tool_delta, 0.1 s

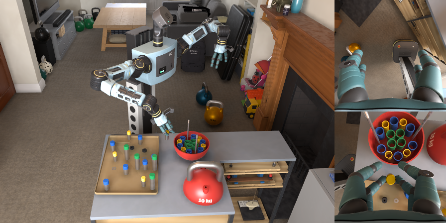R 29 985 1274, 49 87 9, 16 1 -99, 32, tips 19 -24 131, 19 24 131, -19 17 132, -19 -16 132. L 368 802 1796, 0 100 0, -61 0 -79, 112, tips 19 66 131, 19 -66 131, -19 -66 131, -19 66 131. Base. Camera 1158, 1 56 83, 100 -2 0

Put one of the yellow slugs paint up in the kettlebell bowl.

R565534499495501507501i500500500m500488496r500513495 L500500500500500500500 B500500500
